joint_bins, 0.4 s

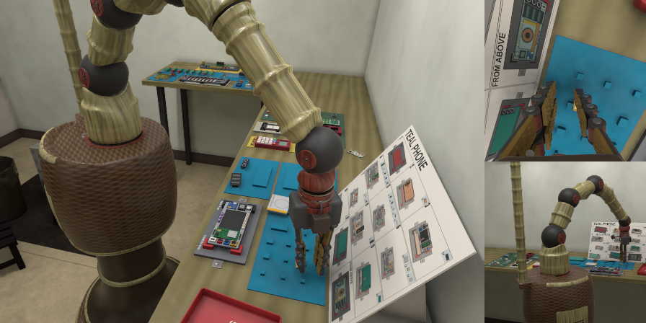R joints 67 33 30 71 4 43 43, 309 -630 32, 6 -3 -100, -92 39 -7, 25. Torso joints 209. Camera -65 -991 577, 42 75 -51, 88 -48 2

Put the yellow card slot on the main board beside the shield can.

127 127 125 126 126 140 46 48 128
